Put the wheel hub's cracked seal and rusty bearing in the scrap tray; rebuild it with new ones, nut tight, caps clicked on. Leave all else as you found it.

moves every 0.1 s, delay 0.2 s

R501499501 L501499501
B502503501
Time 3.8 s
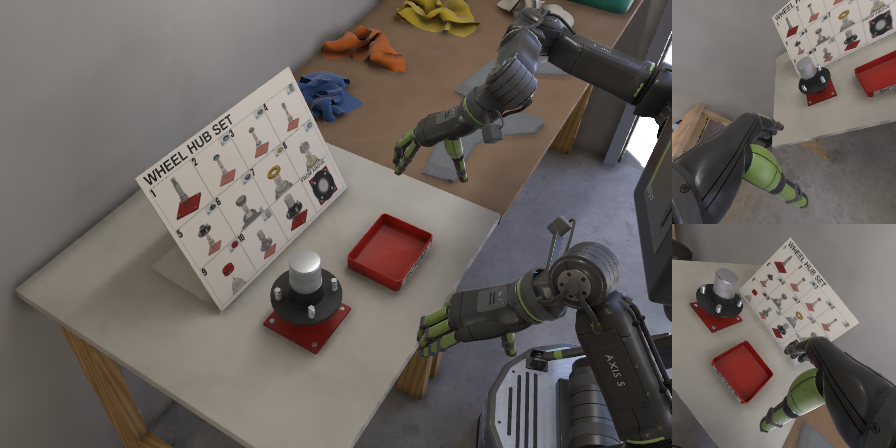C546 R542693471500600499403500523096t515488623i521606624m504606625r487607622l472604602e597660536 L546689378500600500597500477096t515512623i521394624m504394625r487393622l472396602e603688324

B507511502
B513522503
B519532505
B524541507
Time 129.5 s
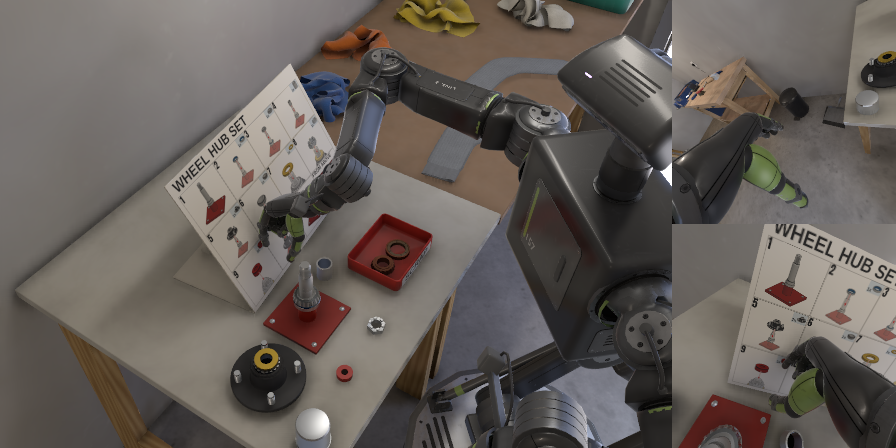C546 R469722453482595476420500560028t515517625i515576625m506544574r490540566l479539560e524674522 L522689320500600500599500514096t515512623i521394624m504394625r487393622l472396602e595689291

R481500511
R483500510
R490499507i499502501
hold
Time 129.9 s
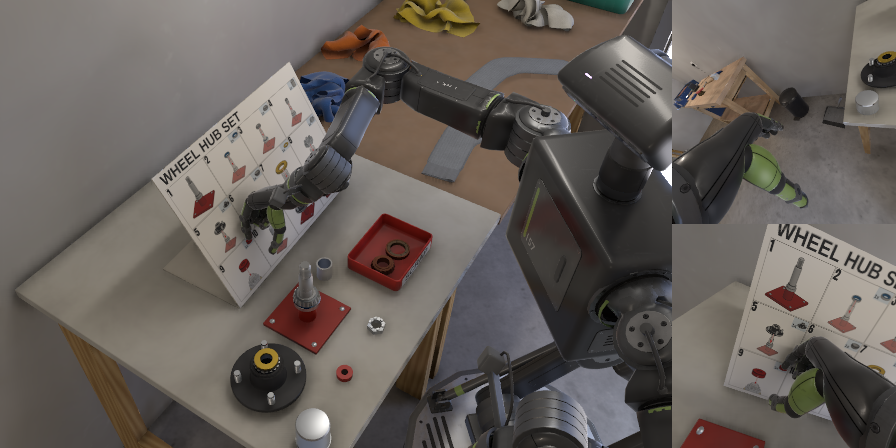C546 R460722458482595476420500560028t515517625i515575625m506544574r490540566l479539560e524674523 L522689320500600500599500514096t515512623i521394624m504394625r487393622l472396602e595689291

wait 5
R500500502i500502500
hold
hold
hold
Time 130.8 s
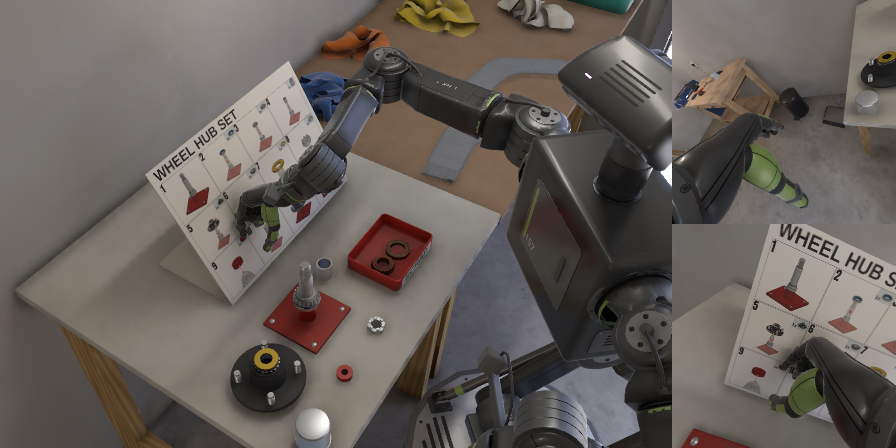C546 R460722458481595476420500560028t515517625i515576626m506544574r490540566l479539560e524674524 L522689320500600500599500514096t515512623i521394624m504394625r487393622l472396602e595689291

R511502500500501500500
R522504499500502500500
R531505498500503500500i500500499
R535506498500503500500i500499500
R537507498500503500500i500499500
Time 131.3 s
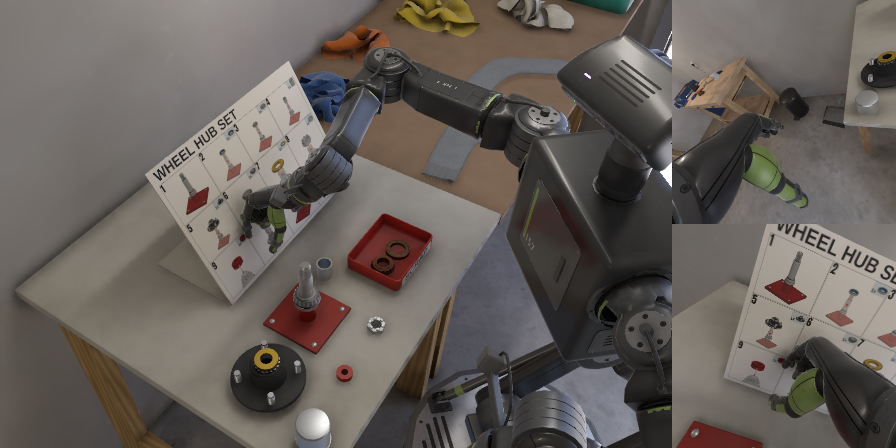C546 R466724458481595476421500562029t515517625i515578626m506544574r490540566l479539560e525675525 L522689320500600500599500514096t515512623i521394624m504394625r487393622l472396602e595689291

R537508498500503500500
R536509498500502500500
R535510498500501500500
R529509498
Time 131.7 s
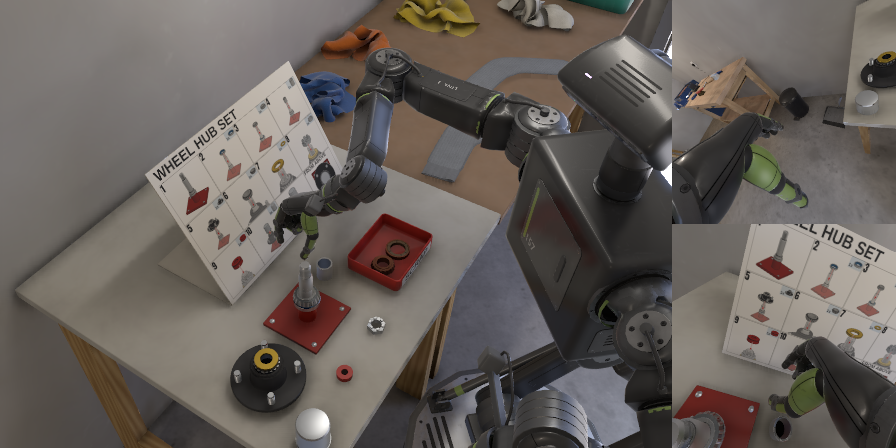C546 R482727456479595477424499565028t515517625i515577626m506544574r490540566l479539560e526677526 L522689320500600500599500514096t515512623i521394624m504394625r487393622l472396602e595689291

R522507499
R512503500
hold
hold
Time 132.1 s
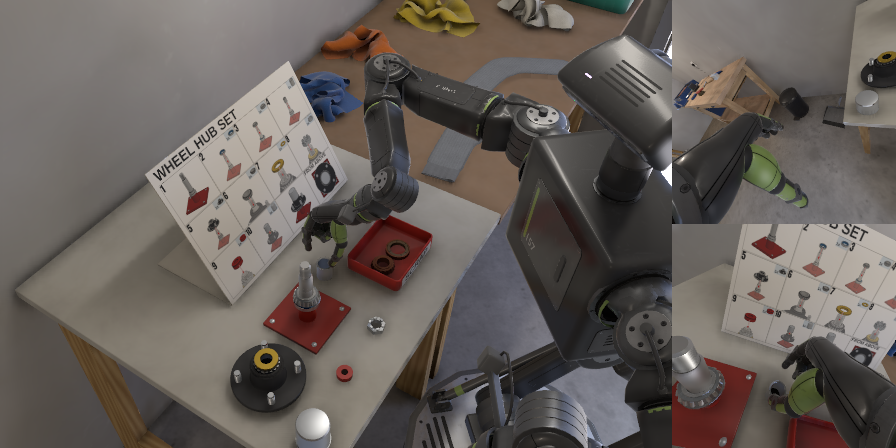C546 R493731455479595477425500566028t515517625i515577626m506544574r490540566l479539560e526679525 L522689320500600500599500514096t515512623i521394624m504394625r487393622l472396602e595689291

hold
R501509500
R502518500
R502519500e499507499
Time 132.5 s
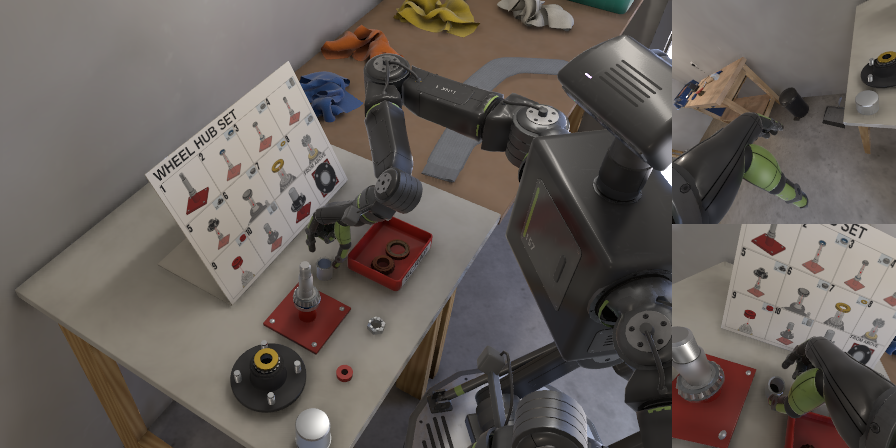C546 R493733455480595477425500566028t515517625i515577626m506544574r490540566l479539560e526680525 L522689320500600500599500514096t515512623i521394624m504394625r487393622l472396602e595689291

R501514501e500505499
R500507501e500503500
R501502501
hold
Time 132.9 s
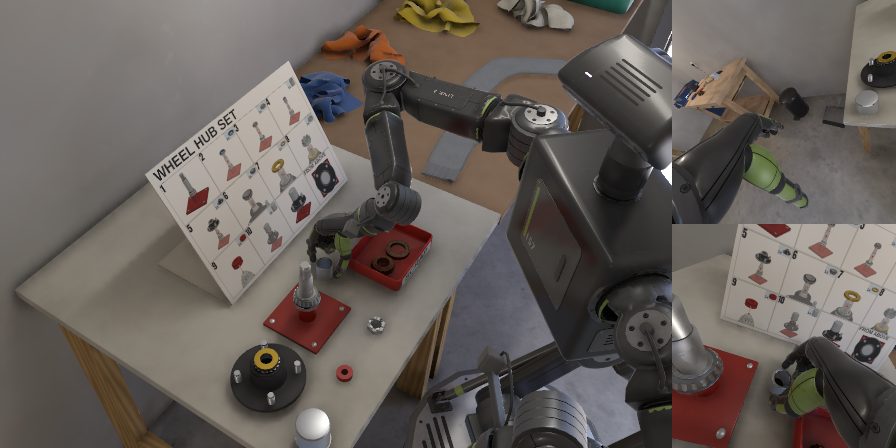C546 R493739455480595477425500566028t515517625i515577626m506544574r490540566l479539560e525683525 L522689320500600500599500514096t515512623i521394624m504394625r487393622l472396602e595688291

Rt500506500i500494500
hold
Ri500494500
Rt500505500i500494500
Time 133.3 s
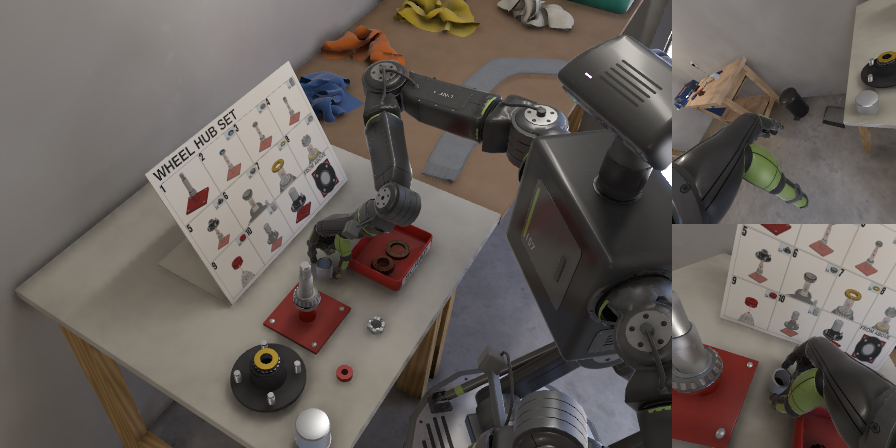C546 R494739455480595477424500566022t515521625i515573626m506544574r490540566l479539560e525683525 L522689320500600500599500514096t515512623i521394624m504394625r487393622l472396602e595689291

Rt500505500i500494500
Rt500505500i500494500
Rt500503499i500496499
Rt501508498i501491498m500500499r500500499l500500499
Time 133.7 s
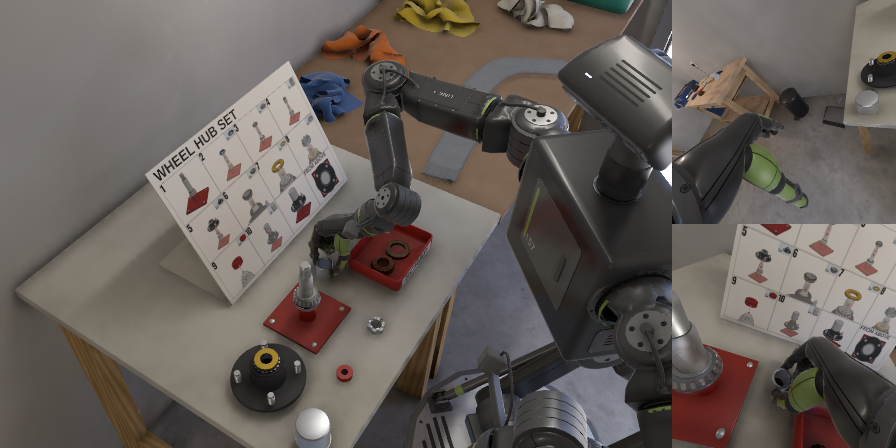C546 R493739455480595477424500566016t515525625i515568626m506544574r490540566l479539560e525683525 L522689320500600500599500514096t515512623i521394624m504394625r487393622l472396602e595689291

Rt501513496i502486496m500500497r500500497l500500497
Rt501515496i502485496l501500497
Rt501516496i502484496m500500497r500500497
Rm500500497r500500497l501501498
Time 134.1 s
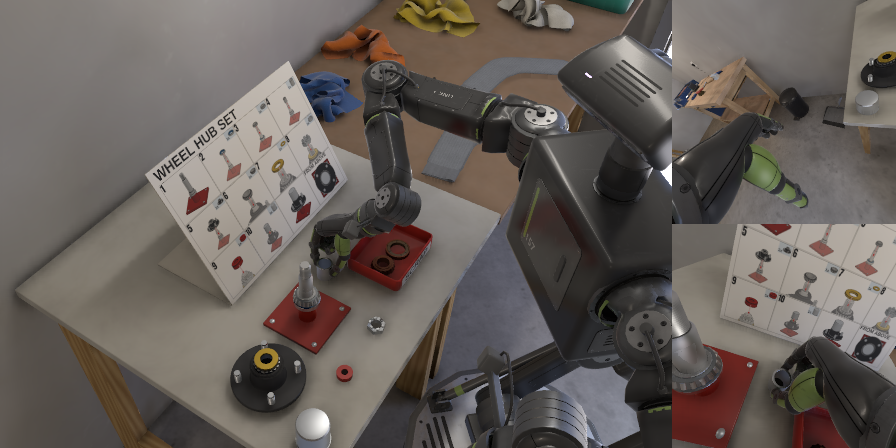C546 R494739455480595477424500566015t515526624i515567626m506544572r490540564l479540557e525683525 L522689320500600500599500514096t515512623i521394624m504394625r487393622l472396602e595689291

Rm500500497l501500498
Rm500500497r500500497l500500498
Rm500500497r500500497l500500498
R501498500
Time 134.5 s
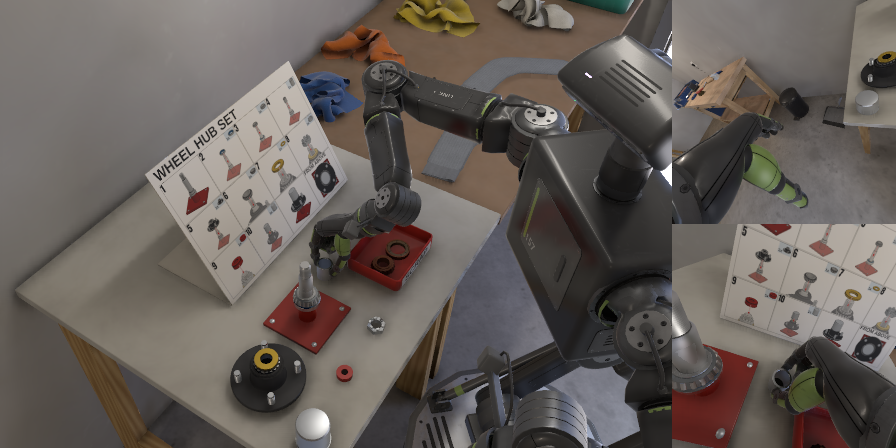C546 R493739455480595477424500566015t515526624i515567626m507544568r490540560l479540555e525683525 L522689320500600500599500514096t515512623i521394624m504394625r487393622l472396602e595689291

R501494500m500500497r500501497l500501498
R501488500
R500478498500499500500m500500497l500501498
R498469494500498500500
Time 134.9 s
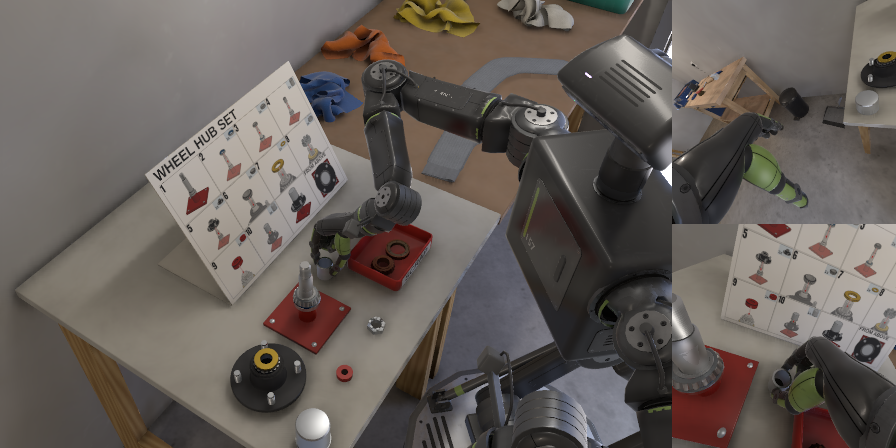C546 R494736454480595477424500565015t515526624i515567626m507544565r490541557l478541552e525682524 L522689320500600500599500514096t515512623i521394624m504394625r487393622l472396602e595689291

R496462486500496500500m500501498r500501499l500501499
R494458480500494500500
R493457477500493500500
R493458477500493500500r499502499
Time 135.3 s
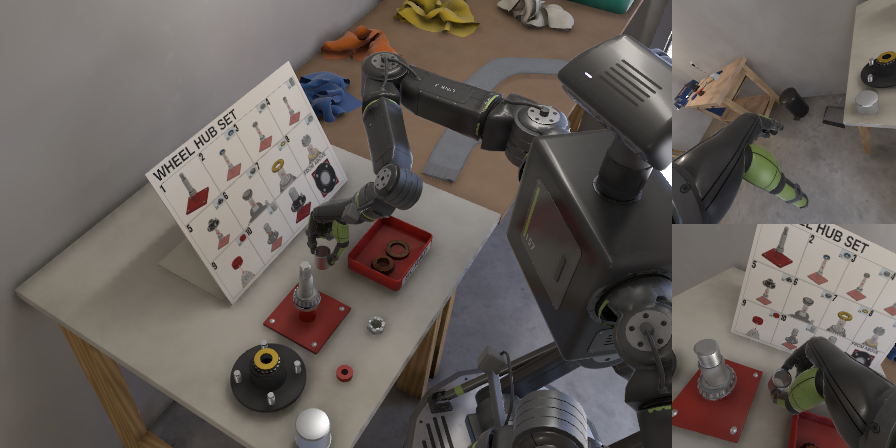C546 R492722449481595476421500561015t515526624i515567626m507545562r490542556l478542551e523674521 L522689320500600500599500514096t515512623i521394624m504394625r487393622l472396602e595689291

R493458477500493500500
R494458477500492500500
R494459477500492500500e496475483
R494463478499493500500e500468484
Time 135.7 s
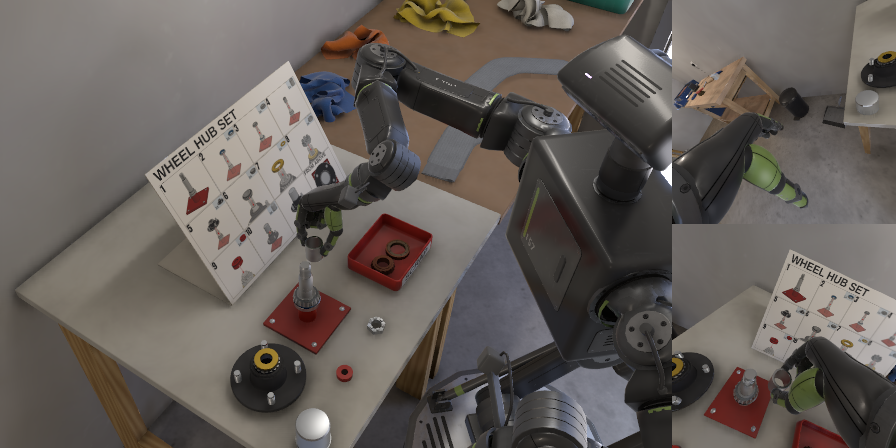C546 R488704438484595474415500552015t515526624i515567626m507545562r490543555l478542551e519665514 L522689320500600500599500514096t515512623i521394624m504394625r487393622l472396602e595689291

R495477482499495500500e501475488
R496495488500496501500e498493491
R498509495e497505496
R500516499499499500500
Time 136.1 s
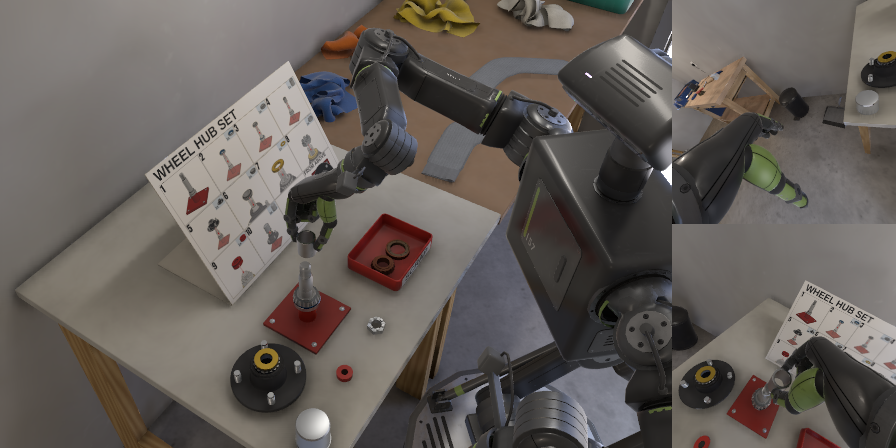C546 R485694429486595473410500544015t515526624i515567626m507545562r490543555l478542551e519656508 L522689320500600500599500514096t515512623i521394624m504394625r487393622l472396602e595688291

R501512501
hold
hold
hold
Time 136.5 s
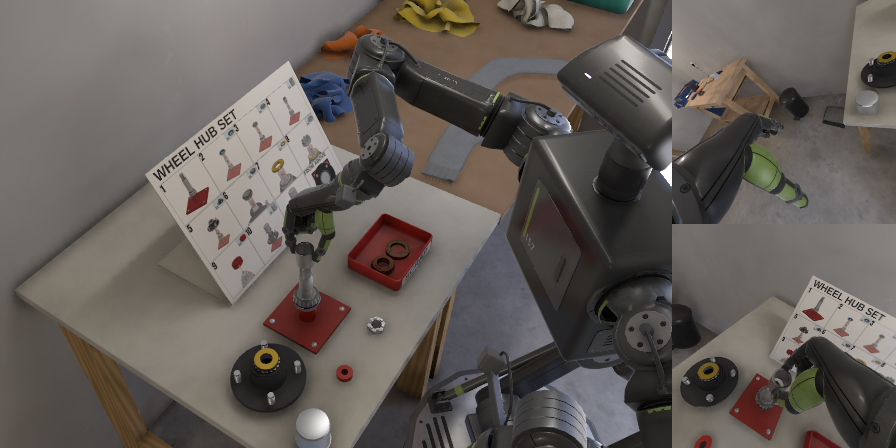C546 R485699429487595472410500544015t515526624i515567626m507545562r490543555l478542551e518659508 L522689320500600500599500514096t515512623i521394624m504394625r487393622l472396602e595689291

R500505501
R499511502
R500515502
R501517501
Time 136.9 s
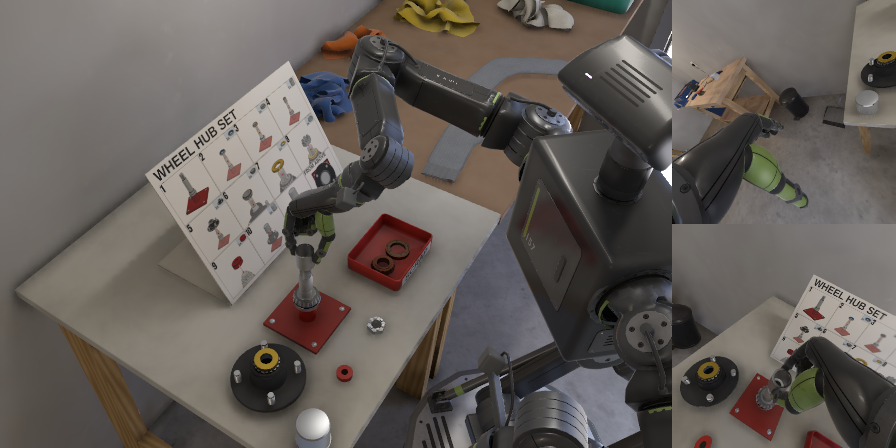C546 R485701429486595472410500544015t515526624i515567626m507545562r490543555l478542551e518660508 L522689320500600500599500514096t515512623i521394624m504394625r487393622l472396602e595689291

R501519501
R501521501
R500524501
R500526501
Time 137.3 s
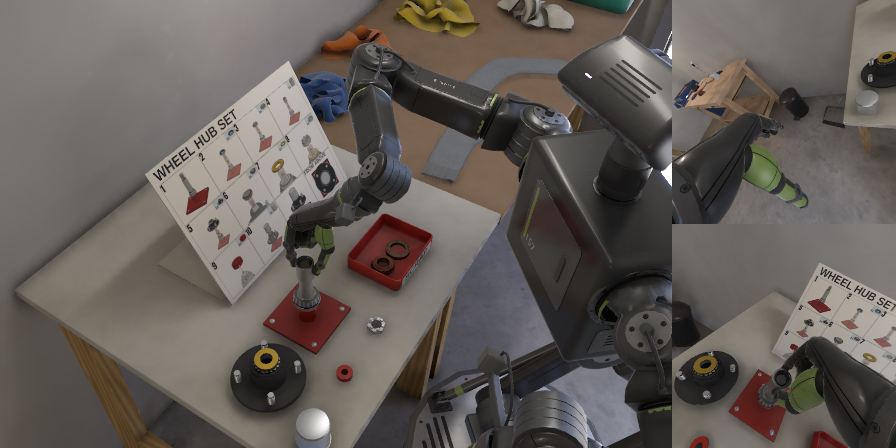C546 R485710429487595472410500544015t515526624i515567626m507545562r490543555l478542551e517664508 L522689320500600500599500514096t515512623i521394624m504394625r487393622l472396602e595689291

R501520501
R501513501
R501506501
hold
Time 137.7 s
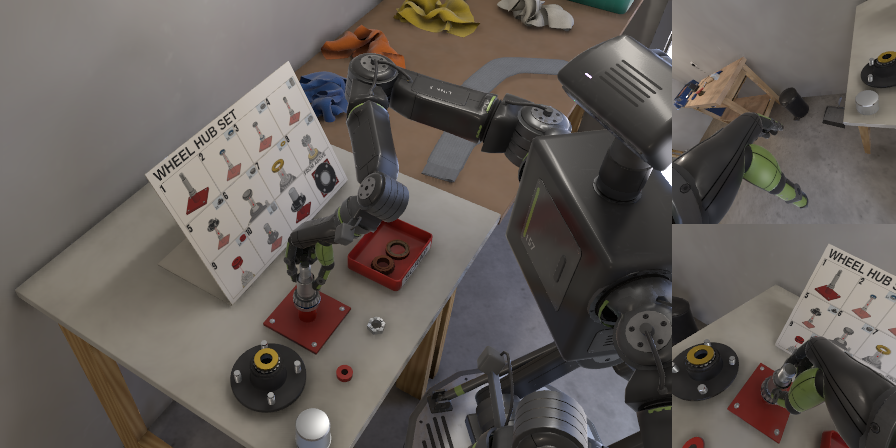C546 R485719429487595472410500543015t515526624i515566626m507545562r490543555l478542551e516669508 L522689320500600500599500514096t515512623i521394624m504394625r487393622l472396602e595689291

hold
Rt500508498i501492498
Rt499500500i500499500
Rt500498500i500502500
Rt500496500i500504500
Rt500491500i500511500m500499503r500499502l500499501
Rm500499506r501496503l501498505
Rt500496500i500505500r500499505l500499503
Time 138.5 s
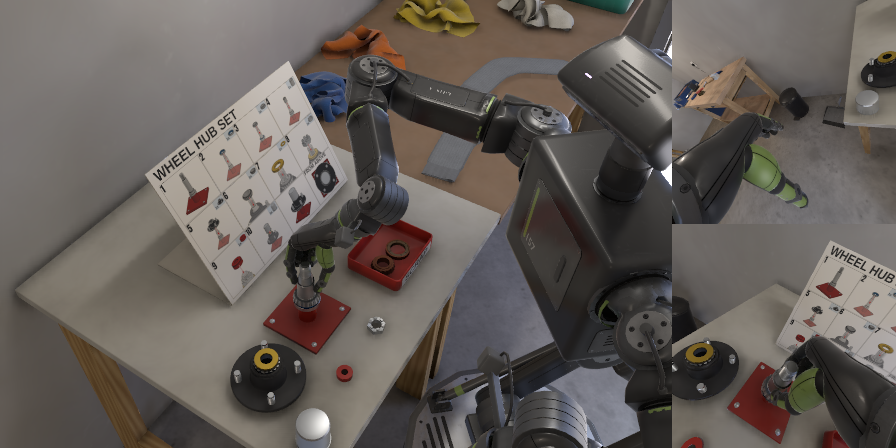C546 R485720429487595472410500544020t515522625i515570626m507545562r490543556l478542551e516669508 L522689320500600500599500514096t515512623i521394624m504394625r487393622l472396602e595689291

Rm500500506r500499504l501499505
Rm500500506r500500506l501499504
hold
R500491501m499500503r500500504l500499502
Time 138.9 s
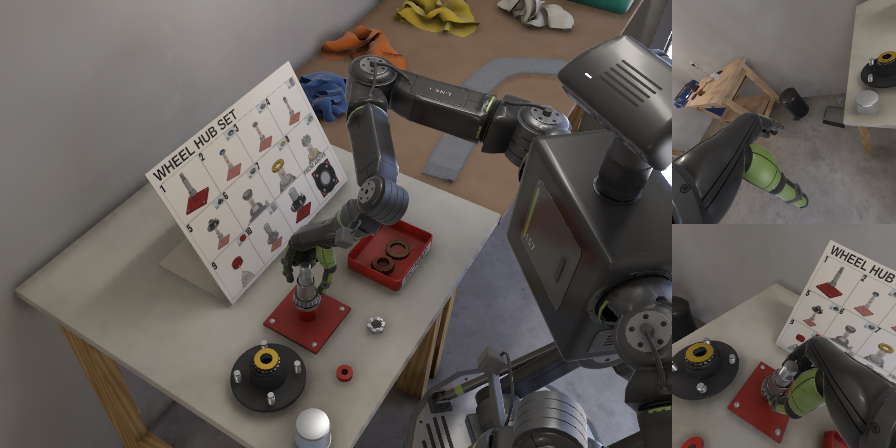C546 R485720429487595472410500543029t514517625i515577626m507544570r490541561l478540556e516669508 L522689320500600500599500514096t515512623i521394624m504394625r487393622l472396602e595689291

R501477502l500500501
R499471497501501500500t501489500i501510499l500500501
R495476487503500498500t500486500i500513499m500500501
R489488474506500497500t500488500
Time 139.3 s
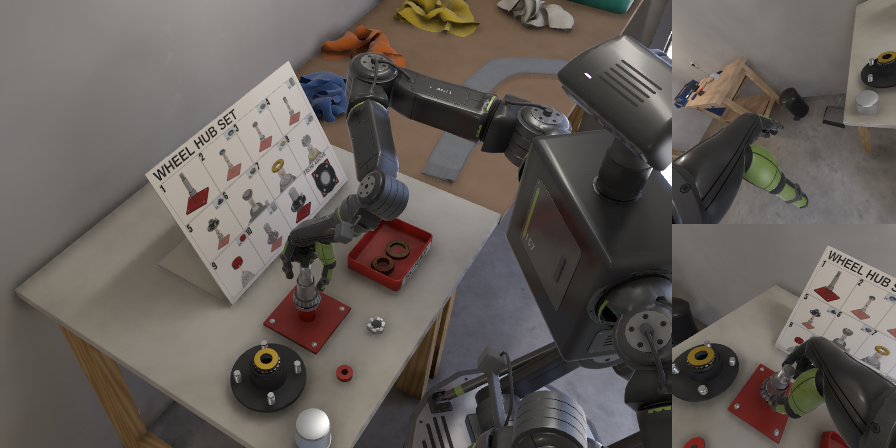C546 R485714429486595473410500544029t514517625i515577626m506544574r490540566l479539559e516666507 L522689320500600500599500514096t515512623i521394624m504394625r487393622l472396602e595689291

R484500462509500496500i500505500
R481509455511500495500
R480512453511500495500
R481513456510500495500
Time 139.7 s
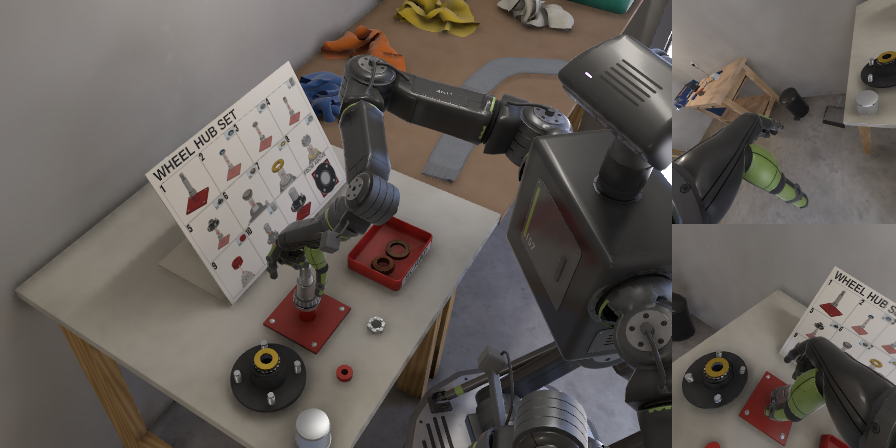C546 R479711416492598483410500544049t515503625i515590625m506544574r490541566l479539559e512662487 L522689320500600500599500514096t515512623i521394624m504394625r487393622l472396602e595689291

R483514460509500495500
R488516471507500497500
R494517485
R497513496501500501500
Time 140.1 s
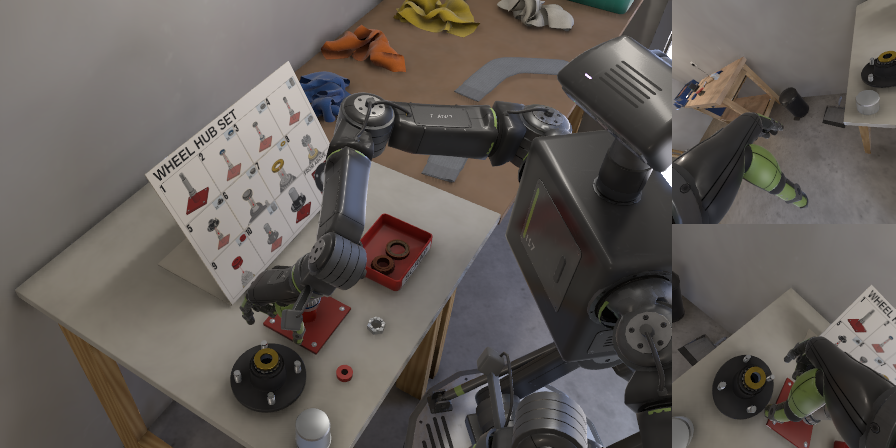C546 R471717398500600498410501544049t515503625i515590625m506544574r490541566l479539559e512665461 L522689320500600500599500514096t515512623i521394624m504394625r487393622l472396602e595689291

R499505501
hold
hold
hold
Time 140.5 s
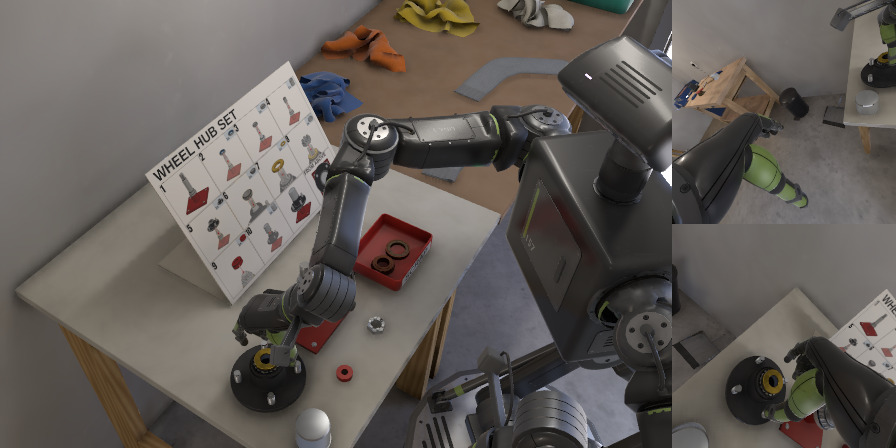C546 R469722396500600500410500544049t515503625i515590625m506544574r490541566l479539559e512667459 L522689321500600500599500514096t515512623i521394624m504394625r487393622l472396602e595689291

R501499501i500501500
Rt500497500i502505500m500500511
Rt500491500i505510500m499513534
Rt500487499i506512499m499544547
Rt501489498i506509499m501558537
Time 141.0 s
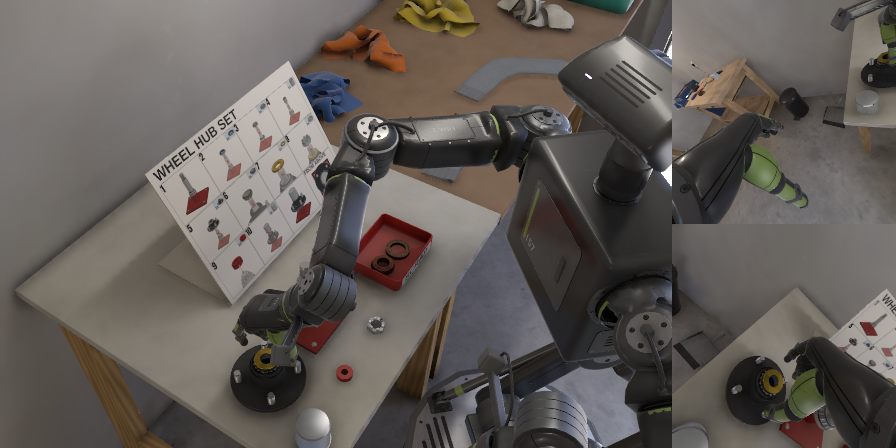C546 R469722396500600500410499544052t515501625i516593625m506543581r490541566l479539559e512667459 L522689320500600500599500514096t515512623i521394624m504394625r487393622l472396602e595689291

Ri504506499m501547516
Rm501525501
Rm500509499
Rt500499500
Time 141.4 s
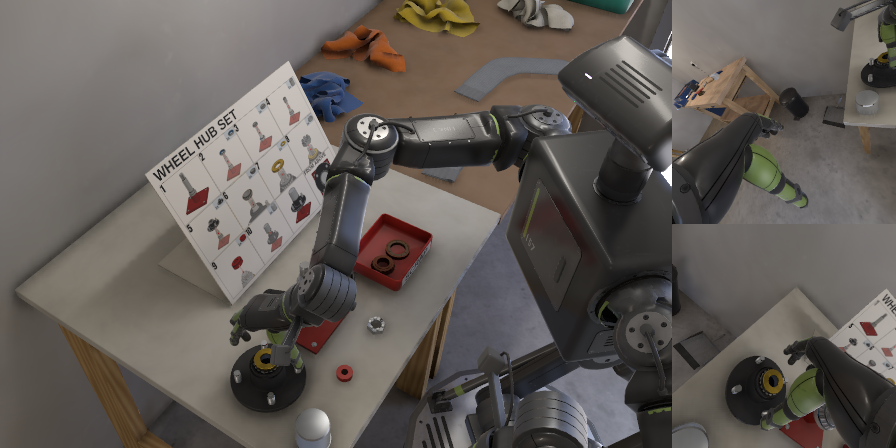C546 R469722396500600500410500544096t515489623i523606624m506601626r490541566l479539559e512667459 L522689320500600500599500514096t515512623i521394624m504394625r487393622l472396602e595689291

hold
R501501501t500511501i500492501m500491500
R500506501t500516501i500488501m500487500
R500511500t500513501i500487501m500488500
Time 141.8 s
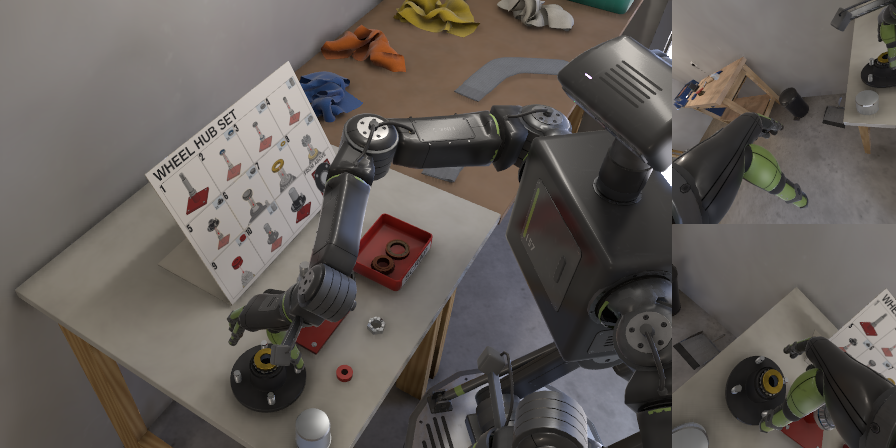C546 R469722396500600500410499544096t515490624i523604625m506604625r490541566l479539559e512667459 L522689320500600500599500514096t515512623i521394624m504394625r487393622l472396602e595689291

R500512500i500495500m500495500
R500512500t500502500i501500500
R500512500t500508500i500498500m500497500r500500499l500500499
R500513501t500502500i501500500m500499500r500499500l501500500e499515498
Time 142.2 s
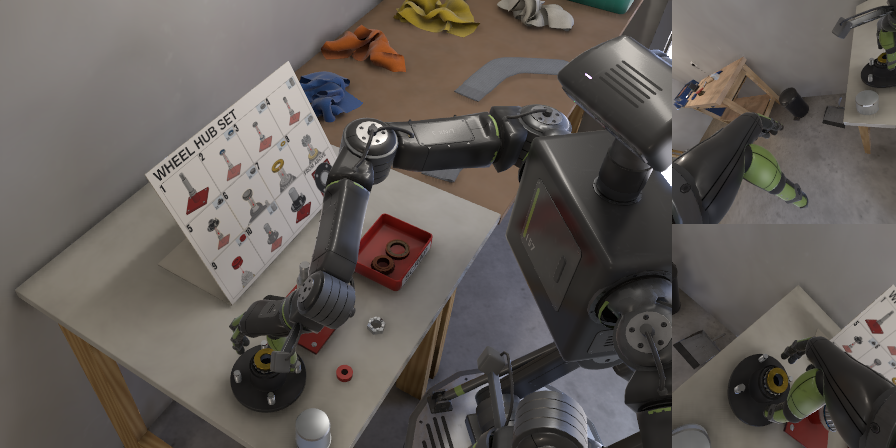C546 R469727395500600500410500544075t515503624i523593626m506593625r490541566l479539559e512670459 L522689320500600500599500514096t515512623i521394624m504394625r487393622l472396602e595689291

R500512501t500499500i500497500m500498500e499516500 Le501499500
R500510501r500500501l500500501e500513499
R501506501
hold
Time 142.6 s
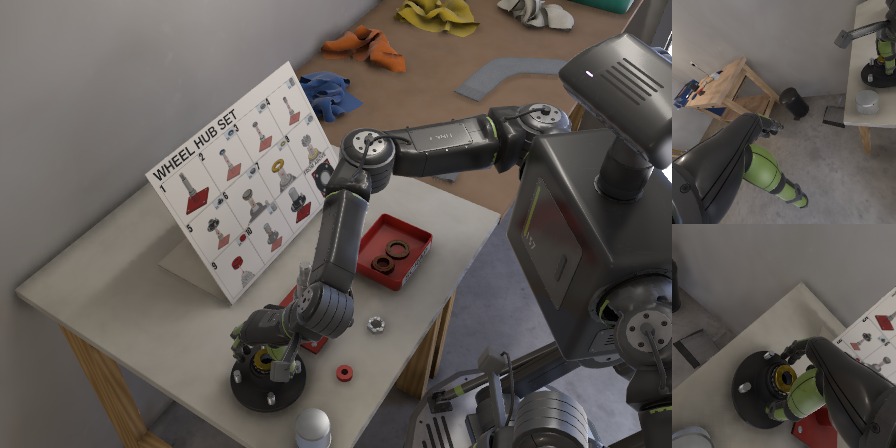C546 R469732395500600500410500544071t515505624i524591626m506591625r490540566l479539559e512676458 L522689320500600500599500514096t515512623i521394624m504394625r487393622l472396602e595689291

Rt500499500
Rt500505500i500496500m500495500
hold
Rt500505500i500496500m500495500
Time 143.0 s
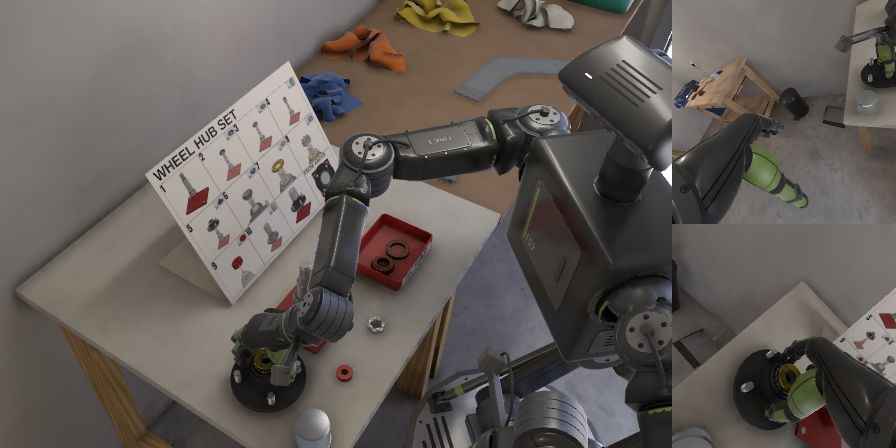C546 R469734395500600500410499544070t515504624i524589626m506590625r490540566l478539560e512676458 L522689320500600500599500514096t515512623i521394624m504394625r487393622l472396602e595688291

Rt500505500i500495500m501495500
Rt500504500m501495500
Rt500504500i500495500m500495500
Rt500504500i500495500m500495500
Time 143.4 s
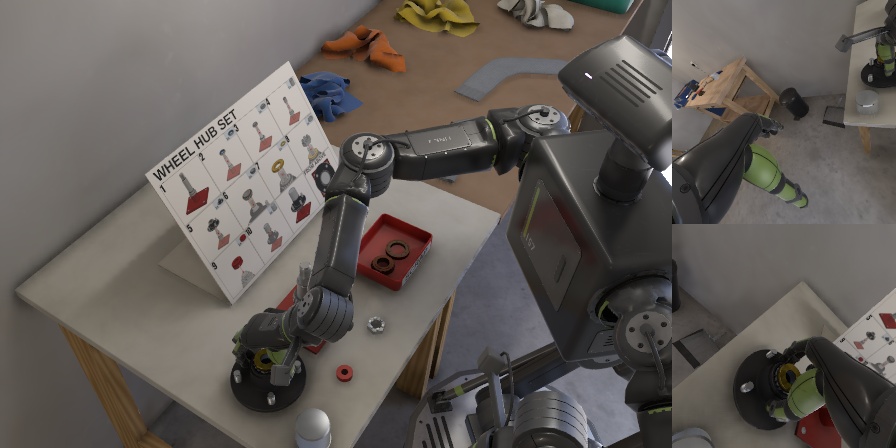C546 R469734395500600500410499544056t515511624i524583626m507582625r490540566l478539560e512676458 L522689320500600500599500514096t515512623i521394624m504394625r487393622l472396602e595688291

Rt500499500i500495500m500495500
Rt500503500i500499500m500499500
Rt501523497i499490499m500490498r500500498l501500498
Rt503542488i498481496m499482494r500500497l501500497
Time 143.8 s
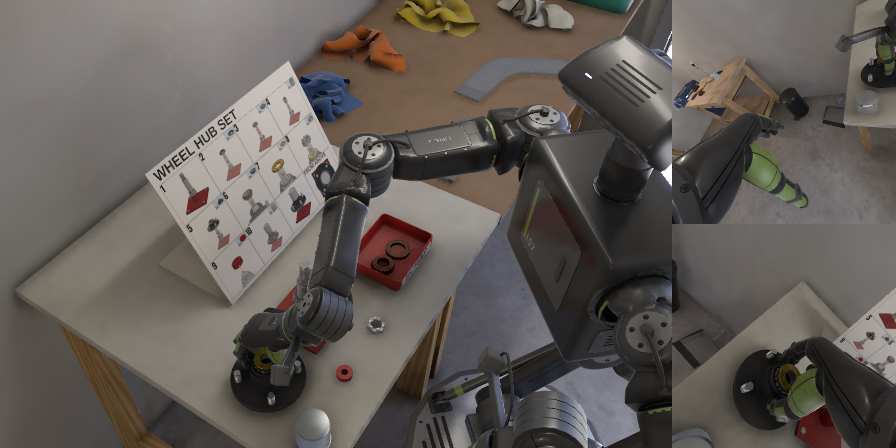C546 R469733395500600500410499544054t515511624i524580626m507580625r490540566l478539560e512676458 L522689320500600500599500514096t515512623i521394624m504394625r487393622l472396602e595688291

Rt505550482i498475494m499476492r500500497
Rr500500497l501500497
Rt505550480i497473493m500474491r500500497
Rr500500497l500500498
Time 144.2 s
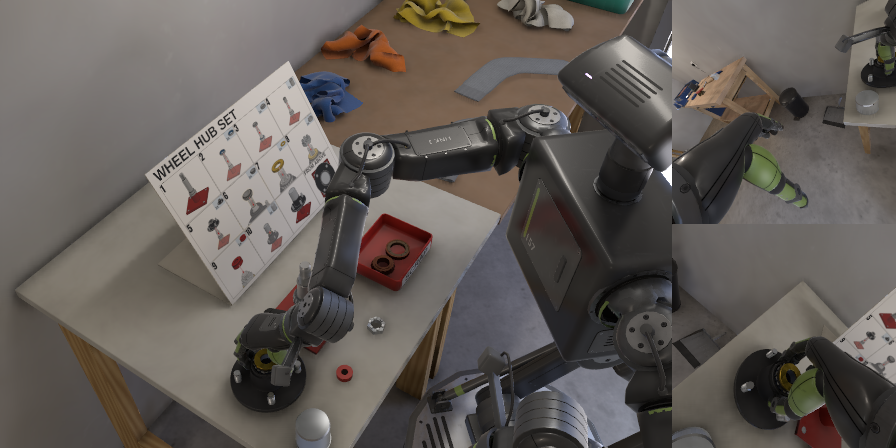C546 R469734395500600500410500544049t515515624i525579625m506579625r490540563l479539557e512676458 L522689320500600500599500514096t515512623i521394624m504394625r487393622l472396602e595688291

Rr500500497l500500498
hold
R500497501r500501497l500501498
R500493501
R501486501
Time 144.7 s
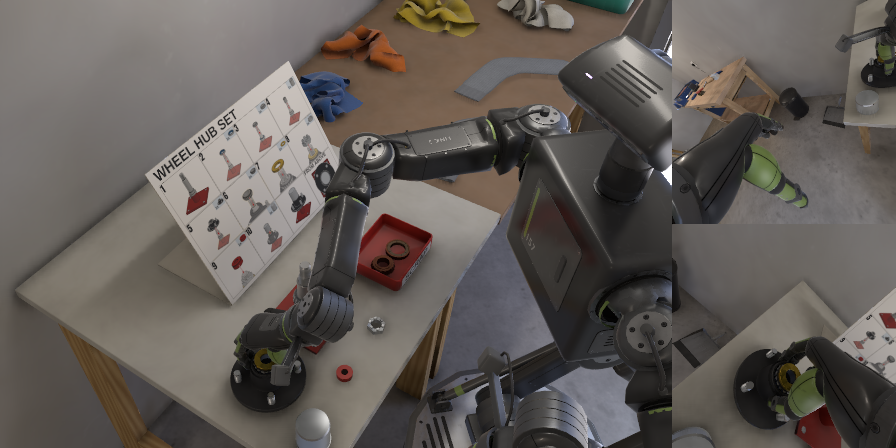C546 R469733395500600500410500544049t515515624i525579625m506579625r490540559l479540553e512676458 L522689320500600500599500514096t515512623i521394624m504394625r487393622l472396602e595689291

R501475502r499501498l500501498
R501464501
R502456501
R502457501t506550480r500502499l500501500
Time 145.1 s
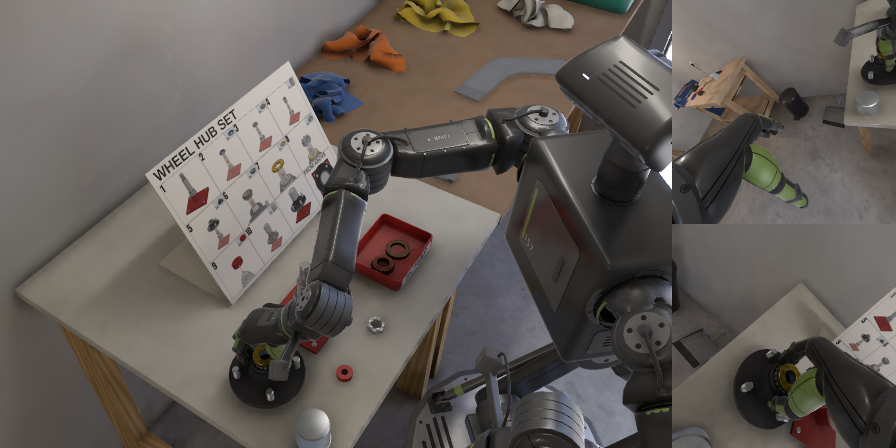C546 R469727395500600500410500544049t515515625i525579625m506579625r490541556l478541551e512672459 L522689320500600500599500514096t515512623i521394624m504394625r487393622l472396602e595688291

R501461501
R502465504
R505462511
R509461520e501477517
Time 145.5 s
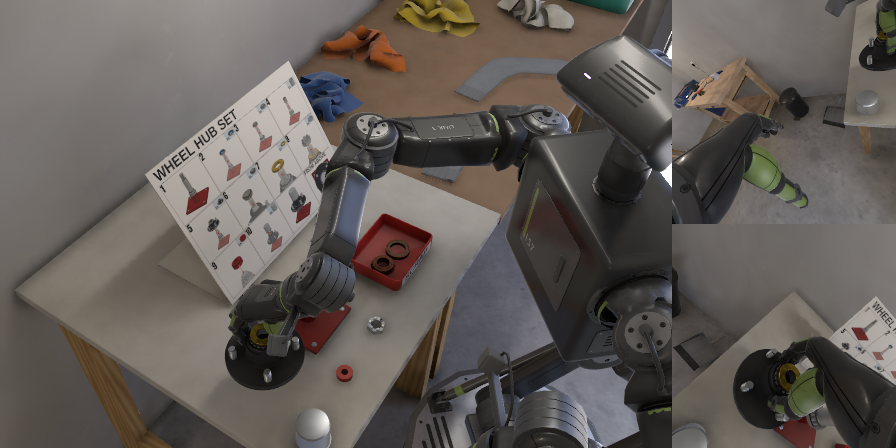C546 R469710396500600500410500544049t516515625i525579625m506579625r490543556l478542551e513664459 L522689320500600500599500514096t515512623i521394624m504394625r487393622l472396602e595688291

R515462531e502471529
R518464538e505466536
R519465541e510462539
R519466541e516458538
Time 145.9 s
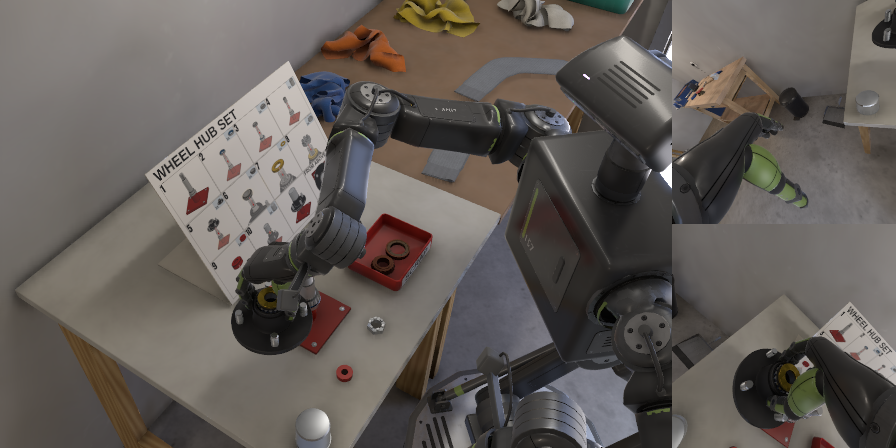C546 R474698407499600500410500544049t517515625i525579625m506579625r490543556l478542551e514652472 L522689320500600500599500514096t515512623i521394624m504394625r487393622l472396602e595688291

R520468541e520460538
R519473538e521468535
R514485530e515482527
R509498521e506496519
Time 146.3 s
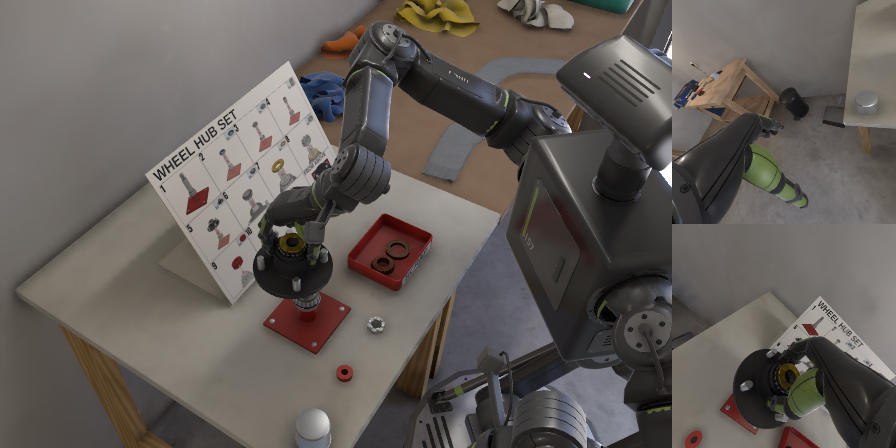C546 R483687424500600500410500544049t516515625i525579625m506579625r490543556l478542551e521637489 L522689320500600500599500514096t515512623i521394624m504394625r487393622l472396602e595688291

R504513511e498506509
R501523503e494510502
R501527500e493511498
R502526500e494511498
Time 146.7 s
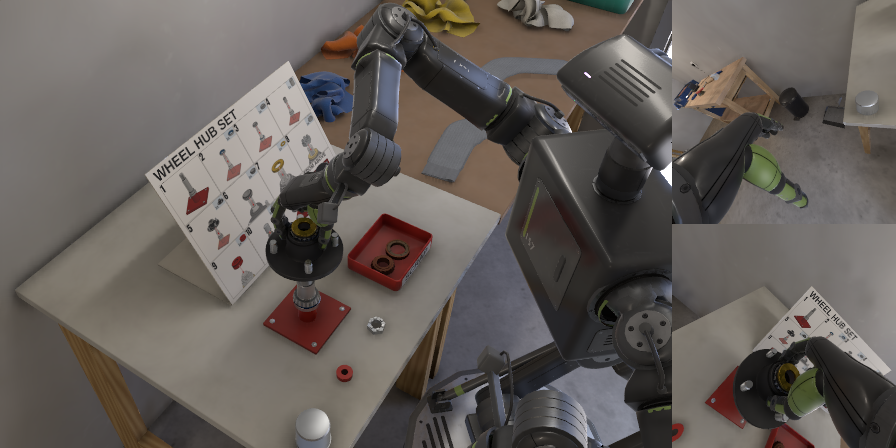C546 R485694429500600500410500544049t517515625i525579625m506579625r490543556l478542551e522638494 L522689320500600500599500514096t515512623i521394624m504394625r487393622l472396602e595689291

R502523502e494511498
R501517502e495509498
R501507501e498503499
hold
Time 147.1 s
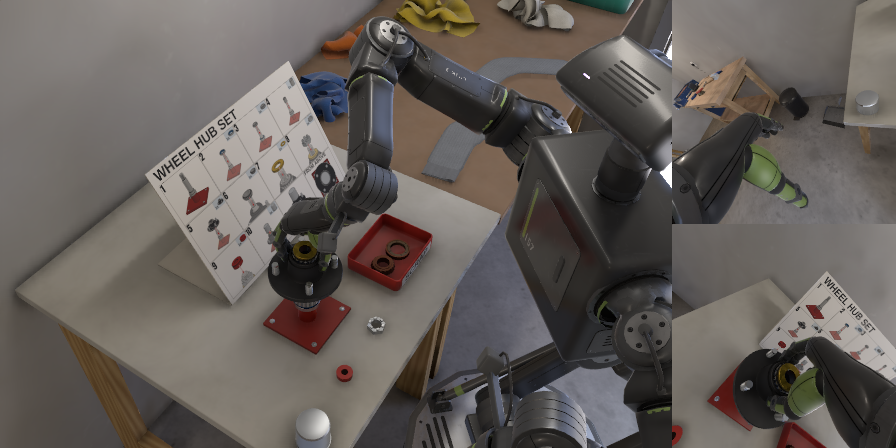C546 R485707429500600500410500544049t517515625i525579625m506579625r490543556l478542551e519644493 L522689320500600500599500514096t515512623i521394624m504394625r487393622l472396602e595688291

hold
Rt503550480
hold
hold
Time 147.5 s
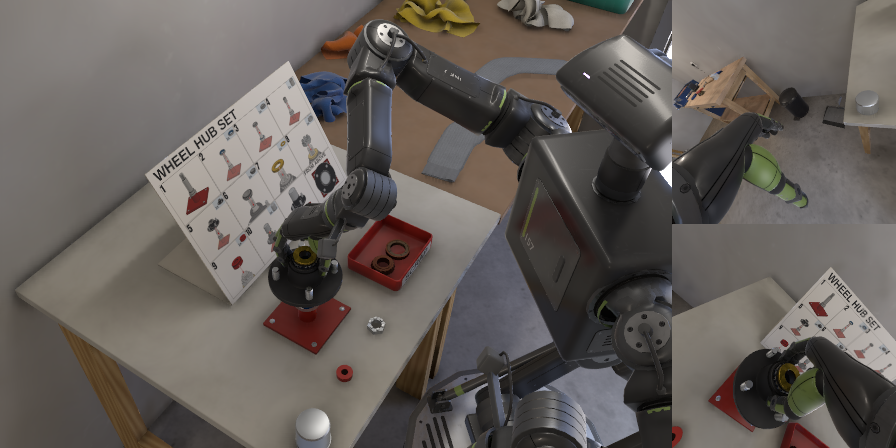C546 R485707429500600500410500544049t516515625i525579625m506579625r490543556l478542551e519644493 L522689320500600500599500514096t515512623i521394624m504394625r487393622l472396602e595688291

R501493502
hold
hold
hold
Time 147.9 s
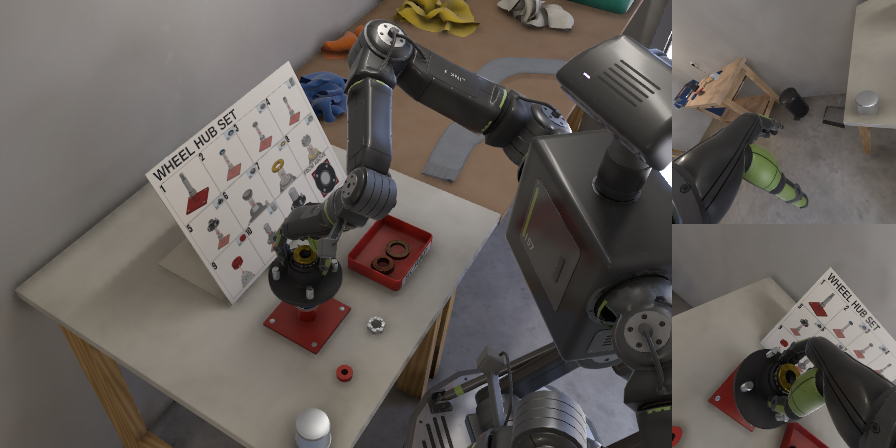C546 R485707429500600500410500544049t515515625i525579625m506579625r490543556l478542551e519644493 L522689320500600500599500514096t515512623i521394624m504394625r487393622l472396602e595688291

R501499500
R501504500
R501506500
R501505501
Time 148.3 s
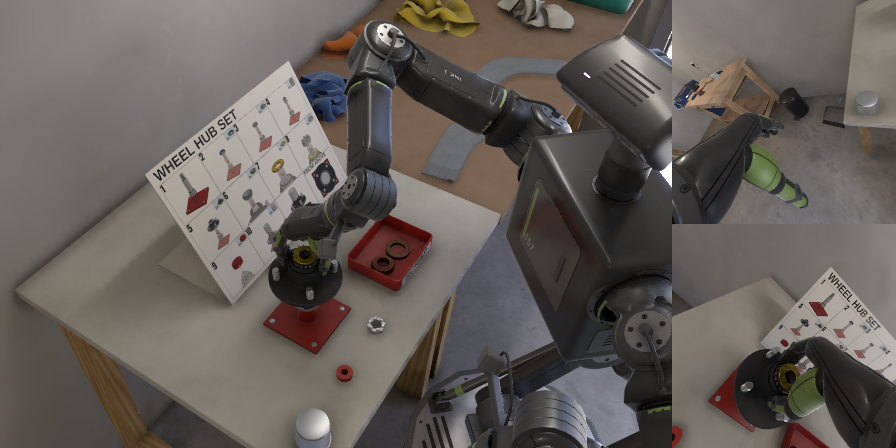C546 R485709429500600500410500544049t515515625i525579625m506579625r490543556l478542551e518645493 L522689320500600500599500514096t515512623i521394624m504394625r487393622l472396602e595688291

R501504501
R501503501
hold
hold
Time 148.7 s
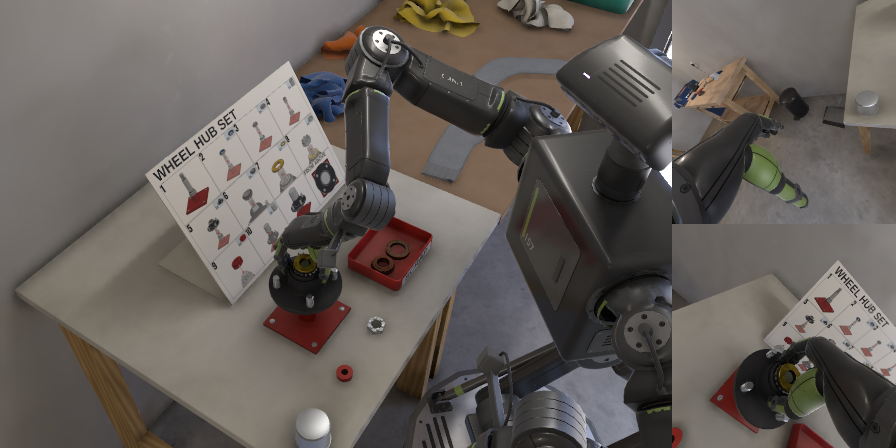C546 R485713429500600500410500544049t515515625i525579625m506579625r490543556l478542551e517647492 L522689320500600500599500514096t515512623i521394624m504394625r487393622l472396602e595688291

hold
R502490501
R502487502
R501488502
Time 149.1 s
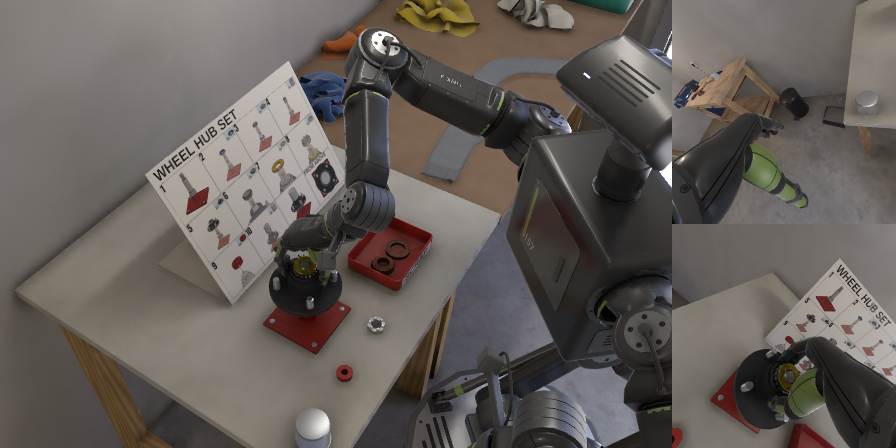C546 R485713429500600500410500544049t515515625i525579625m506579625r490543556l478542551e517647492 L522689320500600500599500514096t515512623i521394624m504394625r487393622l472396602e595688291

R501492501
hold
hold
hold
R500495500
